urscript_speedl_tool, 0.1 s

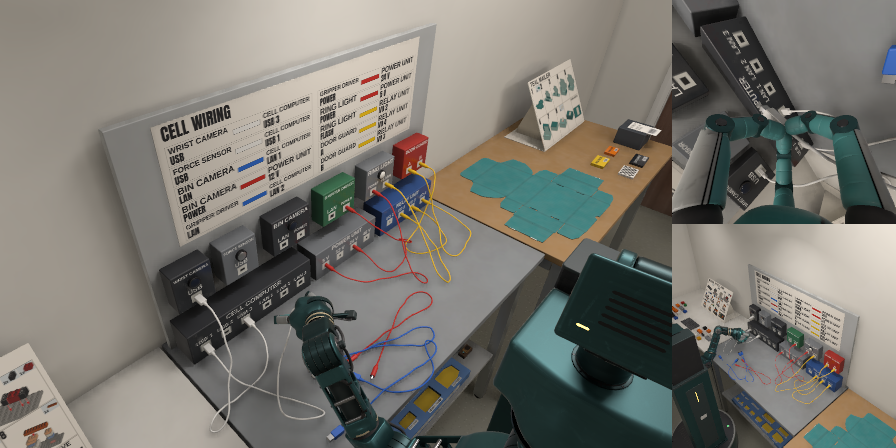R -94 851 745, -45 67 59, -39 45 -81, 1, tips 0 -8 132, 9 5 139, -8 4 140. Base. Camera 976, 1 61 79, 100 -1 0

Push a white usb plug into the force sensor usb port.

speedl(in_tool([-0.096, -0.036, -0.036, -0.58, -1.36, 0.03]), a=5)
rq_move(247)
set_thumb([0.000, 0.011, -0.008])
set_index([-0.021, -0.011, -0.017])
set_middle([0.020, -0.010, -0.018])
set_base([0.000, 0.000, 0.00])
